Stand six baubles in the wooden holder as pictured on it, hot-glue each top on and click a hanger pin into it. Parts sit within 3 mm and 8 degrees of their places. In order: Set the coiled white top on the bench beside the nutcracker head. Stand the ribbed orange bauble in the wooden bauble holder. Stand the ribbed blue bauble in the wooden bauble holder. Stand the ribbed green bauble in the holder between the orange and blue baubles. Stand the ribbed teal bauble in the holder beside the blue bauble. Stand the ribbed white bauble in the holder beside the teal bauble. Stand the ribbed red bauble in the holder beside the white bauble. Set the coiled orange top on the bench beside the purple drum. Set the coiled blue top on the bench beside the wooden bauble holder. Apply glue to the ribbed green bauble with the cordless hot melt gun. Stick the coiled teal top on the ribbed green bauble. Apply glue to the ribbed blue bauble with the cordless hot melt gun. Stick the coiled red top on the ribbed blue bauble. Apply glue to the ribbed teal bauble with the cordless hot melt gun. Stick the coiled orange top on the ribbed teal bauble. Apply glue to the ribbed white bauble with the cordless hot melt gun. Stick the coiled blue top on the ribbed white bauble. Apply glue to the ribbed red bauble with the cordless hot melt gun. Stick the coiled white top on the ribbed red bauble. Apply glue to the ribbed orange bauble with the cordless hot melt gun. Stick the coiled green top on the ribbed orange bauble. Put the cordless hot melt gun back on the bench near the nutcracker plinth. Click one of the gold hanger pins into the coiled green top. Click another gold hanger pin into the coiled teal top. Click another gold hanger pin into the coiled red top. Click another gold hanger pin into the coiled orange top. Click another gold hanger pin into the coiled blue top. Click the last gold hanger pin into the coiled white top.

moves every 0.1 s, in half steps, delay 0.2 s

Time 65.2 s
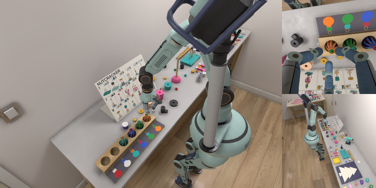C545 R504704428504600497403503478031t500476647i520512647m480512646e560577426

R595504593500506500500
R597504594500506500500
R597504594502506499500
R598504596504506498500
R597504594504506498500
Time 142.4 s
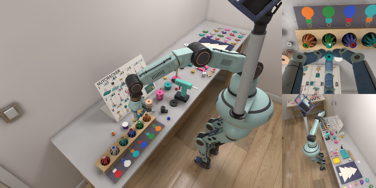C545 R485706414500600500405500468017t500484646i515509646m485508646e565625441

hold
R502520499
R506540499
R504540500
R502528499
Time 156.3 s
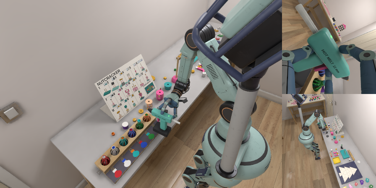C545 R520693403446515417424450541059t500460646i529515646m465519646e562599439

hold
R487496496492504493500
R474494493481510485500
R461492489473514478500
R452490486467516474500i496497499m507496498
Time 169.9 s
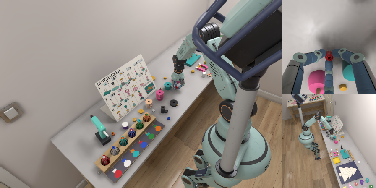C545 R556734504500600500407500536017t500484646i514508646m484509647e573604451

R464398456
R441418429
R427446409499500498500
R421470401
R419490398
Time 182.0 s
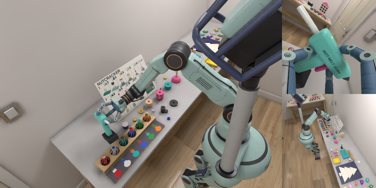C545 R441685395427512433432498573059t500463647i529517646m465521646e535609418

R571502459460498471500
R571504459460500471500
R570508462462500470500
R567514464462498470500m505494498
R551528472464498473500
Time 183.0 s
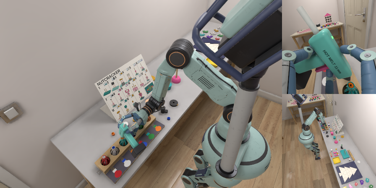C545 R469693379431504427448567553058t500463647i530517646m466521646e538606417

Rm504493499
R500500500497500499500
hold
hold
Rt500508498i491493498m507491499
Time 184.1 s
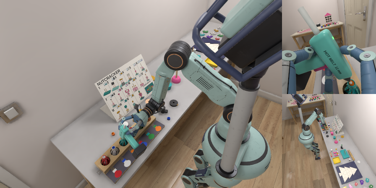C545 R470695379432504427448567553052t500466646i529518646m470516645e536609418

R500496500t500511497i486486494m509495498
R500490500t500509498i489488496m506497499
R496468500504500503500t500507498i491489496m504498499
R485450501508500507500t500506498i492491497m503497499
R453452504519500515500i493492497m503496499
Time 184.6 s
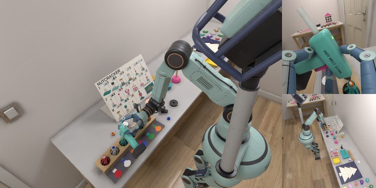C545 R469694379432504427448567553054t500465646i530517646m469518646e536608417

R416466507530500523500t500506499i493494498m503495499
R392482508536500527500t500506499m502495499
R387492508537502528500t500505499i494495498
R387496508538502530500m502495499
R385498507538502530500
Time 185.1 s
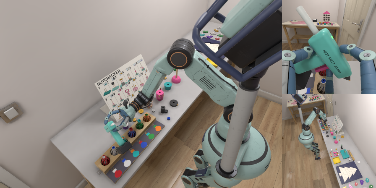C545 R450684380431509428437541566058t500463646i530516646m466521646e538604413

R383502508538502530500i495496499
R386506509538502530500
R388514510538502530500i496497499
R390524509539502532500
R407546507538502530500
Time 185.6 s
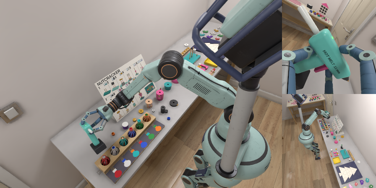C545 R422685382428513432431501573059t500463646i529516646m464520646e528616410

R430568504537502528500
R463578503532502527500
R490576503524502521500
R501560502514502511500
R503542501i498496499m506498499
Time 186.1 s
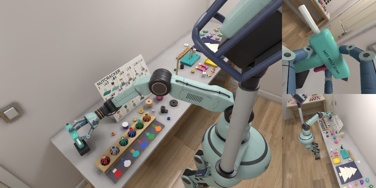C545 R400701383424515437438456565059t500462646i529516646m463519646e517638409

R502520499
R501510502500500500500
Rt500505499i495498499m504494499
hold
R500506500502500499500t500504499i496499499m502495499
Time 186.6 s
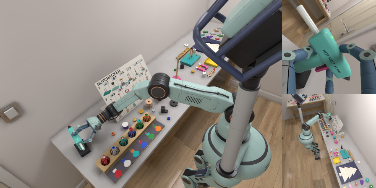C545 R401708383423514438440451563059t500462646i531515646m465522646e516644409

R498504501t500501500i499500500m501499500
R498502501t500499500i501500500m499501500
R500502500t500497500i503501500m497502500
R501502502t500495500i505502500m496502500
Rt500485500i515510500m487506500
R503500501t500488500i513510500m490505500
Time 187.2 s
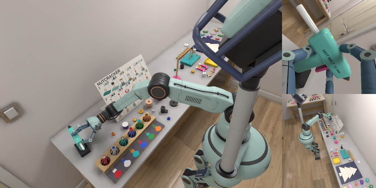C545 R401708383423515438440451563063t500460647i533516646m464523646e516644409

R503500501i508508500m495502500
Rt500499500m500499500
hold
hold
R522504516
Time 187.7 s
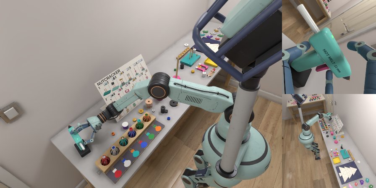C545 R401708383423515438440451563089t500448647i545526646m454527646e516644409

R541508533
R547504539
R542502535
R525500519
hold
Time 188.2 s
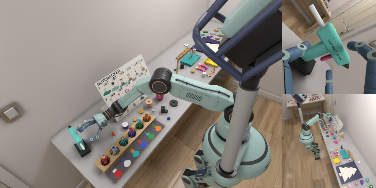C545 R409709390423515438440451563088t500448647i545526646m455526646e518640413

R500500500
hold
R503500501501500497500t500506500i495497500m505497500
R509504504506500490500t500512500i490494500m511494500
R518508509515500481500t500512500i490494500m511494500
R528512511524500472500t500512500i490494500m510494500
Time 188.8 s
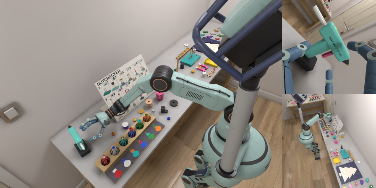C545 R412709392423516438439451562087t500449647i544526646m455526646e519638414

R531514513527500466500t500512500i490494500m510494500
R534516514528500463500t500513500i490494500m510494500
R535518516530500462500t500512500i490494500m510494500
R537518515531500460500t500506500i494497500m509495500
R535518516531500460500t500504500i496498500m504498500
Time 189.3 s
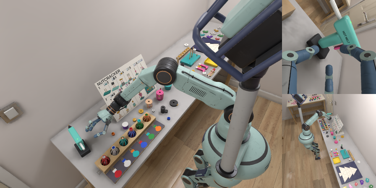C545 R419713395431547444427456553049t500469647i529517647m471517646e524625413

R535516516532498461500m501499500
R534518514532498461500t500505498i494497498m504497498
R534520514531500460500t500500499i498499500m501499500
R533520512531500460500t500499500
R534522514531500460500
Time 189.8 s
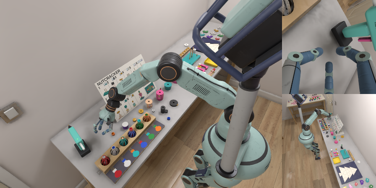C545 R428718400451578461415469543034t500477647i522513647m478513646e526617408

R534522514532500461500
R532522515530500462500
R530518510526500467500
R522516509520500474500
R516510505515500481500
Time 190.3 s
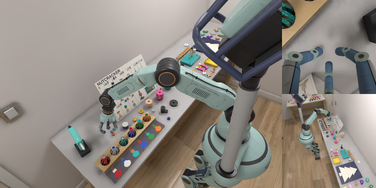C545 R439725405486598489407491536032t500476647i521512646m479512646e523621402

hold
R503502501503500496500
hold
hold
R501524497
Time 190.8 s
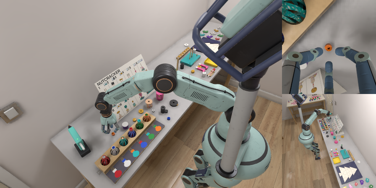C545 R443727407499600500407499536032t500476647i521512647m479512646e520625399

R503548496
R502550499
R501536502
R500520500
hold
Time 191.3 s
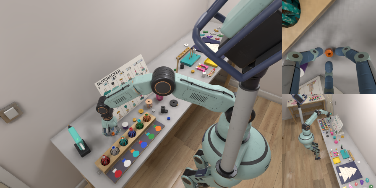C545 R443735406500600500407500536032t500476647i521512647m479512646e518629399

R500500500
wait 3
Rt500505500i496497500m504498500
hold
Rt500505500i496497500m504498500
Rt500505500i496498500m504498500
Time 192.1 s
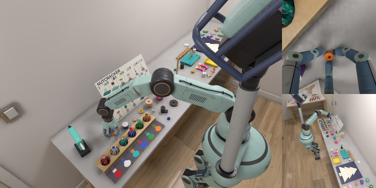C545 R443737407500600500407500536030t500477647i520512647m480512646e518631399

Rt500505500i496498500m504498500
Rt500505500i496498500m504498500
Rt500501499i498499499m501499499
Rt500502498i497498498m503498498
hold
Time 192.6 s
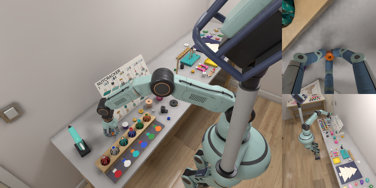C545 R443737407500600500407500536018t500484647i515509647m485509647e518630399

Rt500502499
hold
hold
R501474497
R504446494
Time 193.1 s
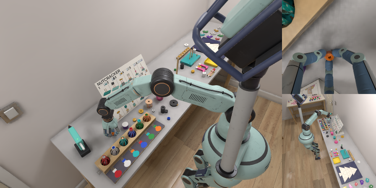C545 R443737407500600500407500536017t500484646i515508646m485509646e518631399

R518426482
R532422466
R547426451
R556434442
R555446441
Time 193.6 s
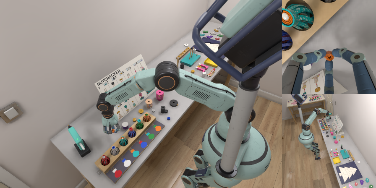C545 R447723402499600500407499536017t500484646i515508646m485509646e523619397

R549458446
R537470459
R527480470
R515490486
hold
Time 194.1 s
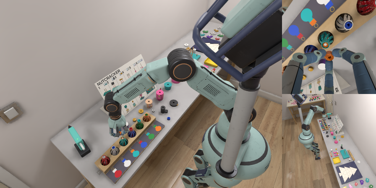C545 R460710388499600500407499536017t500484646i515508646m485509646e535602391

hold
hold
R502522499
R504542498
R502542499
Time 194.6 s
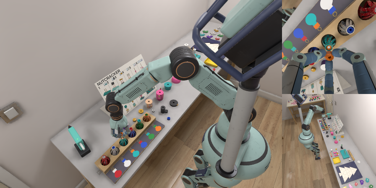C545 R462708387500600500407500536017t500484646i515508646m485509646e536600391

R500530500
R500514500
R500504500
hold
hold
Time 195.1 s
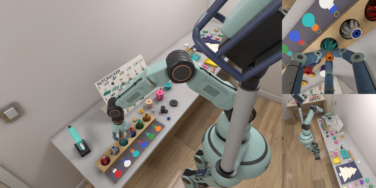C545 R462717386500600500407500536017t500484646i515508646m485509646e533603390

Ri498499499m501498499
hold
hold
R500496500
R500490500
R501488497
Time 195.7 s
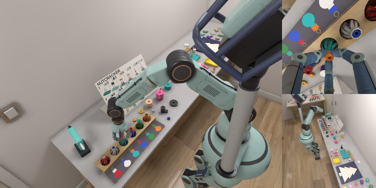C545 R462717386500600500407500536017t500484646i515508646m484508646e533603390

R500490496
R501494497
hold
hold
hold
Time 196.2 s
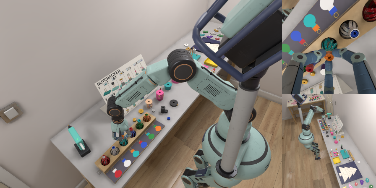C545 R462714386500600500407500536018t500484646i515508646m484508646e534602390

R500508500
R500514500
R500512500
R500508500
hold
hold
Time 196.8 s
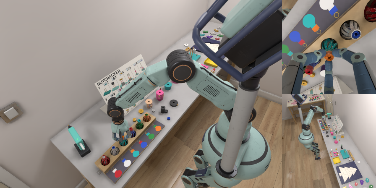C545 R462716386500600500407500536018t500484646i515508646m484508646e533603390

Ri499499500m502499500
Rt500501500m501500500
Rt500499500i501501500m499500500
Rt500496500i503502500m497501500
Rt500494500i505503500m495502500
Rt500494500i504502500m496502500
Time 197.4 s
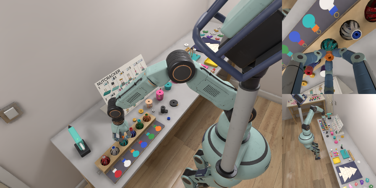C545 R462717386500600500407500536019t500484646i515509646m484509646e533603390

Rm498502500
Ri501501500
hold
hold
R498468501496500502500t500488500i511506500m490506500
R496436502493500508500t500476500i521512500m479512500
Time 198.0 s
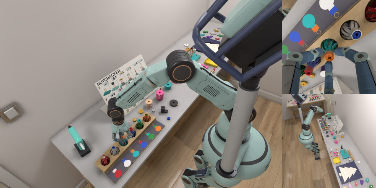C545 R462717386500600500407500536030t500477646i520511646m480511646e533603390

R491416505484500522500t500473500i524514500m476514500
R479410506474500533500i517510500
R458416510469500536500
R437426512468500539500
R420442514467500541500m499501500
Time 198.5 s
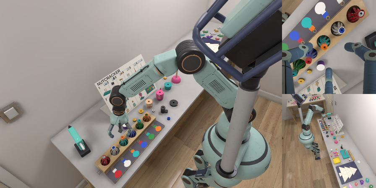C545 R459700386485598488407490537082t500450647i542524647m458524647e543593394

R413456515467498541500
R405470517467498541500
R401482517467500541500
R398500516467500541500
R402520514467500541500
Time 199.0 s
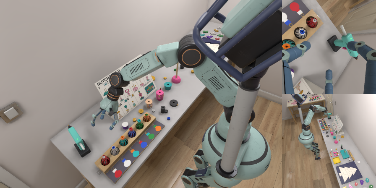C545 R437684389452579461415469542088t500448647i545526647m455526646e543595402

R416552511465500542500
R437580509465500542500
R463594507469502540500
R486590503473502536500
R498574501479502529500
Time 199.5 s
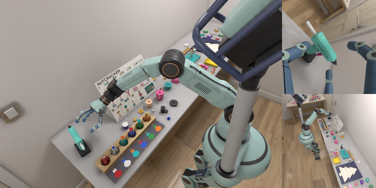C545 R414692392430542442428455553089t500448647i545526647m455526646e527617411

R502556499484500522500
R502528499490500512500
R501510497
hold
hold
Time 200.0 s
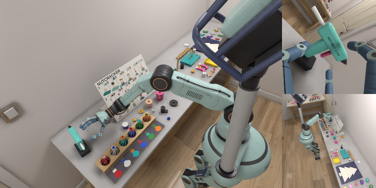C545 R412708393423514438440450562089t500448647i545526647m455526646e519637415

R485502488
R468502473
R460502466
R461500468
R469498475
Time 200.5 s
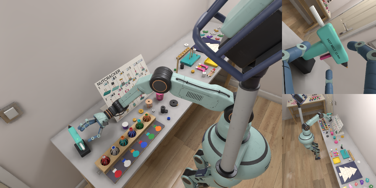C545 R409708391423514437440450563089t500448647i545526647m455526646e518640413

R478500482
R488498490
hold
hold
hold
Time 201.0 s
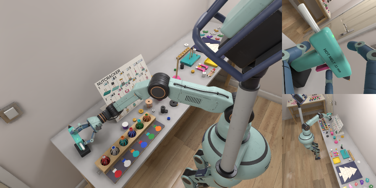C545 R401708383423514437440450562089t500448647i545526647m455526646e516645409

hold
Rt500505500i496498500m504497500
hold
Rt500505500i496497500m504497500
Rt500505500i496497500m504498500
Rt500505500i496497500m505498500
Rt500505500i496498500m504498500
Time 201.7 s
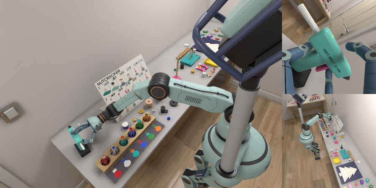C545 R401708383423514438440450563079t500453647i541524647m458524646e516644409

Rt500505500i495498500m504498500
Rt500505500i495498500m504497500
Rt500505500i495497500m501500500
Rt500501500i496497500
Ri495497500m499500500
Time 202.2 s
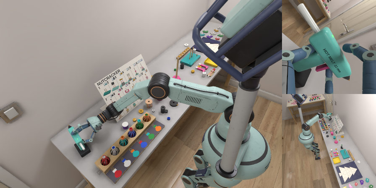C545 R401708384423514438440450563066t500460647i535521647m463521647e516644409

Rt500499500i495497500
Ri499499500
Rt500504499i496498499m505497499
Rt500508498i492495497m510495498
Rt500509498i489494497m511494498
hold
R500502500
Rm507495499
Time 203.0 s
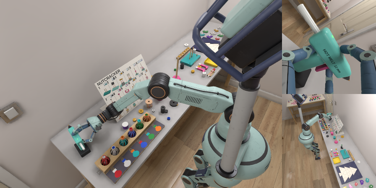C545 R401708383423514438440450563060t500462646i530517646m465521646e516644409

Ri490494497
hold
R500496500i491494497
R500472500496500497500
R504444498493500495500
R513420495482500487500t500507499i495495498m508497498
R529414490470500477500
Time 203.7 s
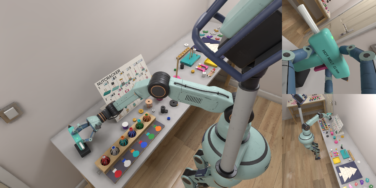C545 R401704383423514437439452564058t500462646i528517646m464519647e516643409

R550424484463500472500m508498498
R570440478462498470500
R583462473462498470500m506497499
R590478470460498471500
R595490467460500469500
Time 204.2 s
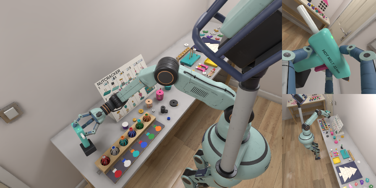C545 R414685379426513434432487573059t500462646i529517646m465520646e524622408

R596496469461498468500
R596502469460498471500
R593504471460498471500
R594508468460498469500m506495498
R590512470462498470500
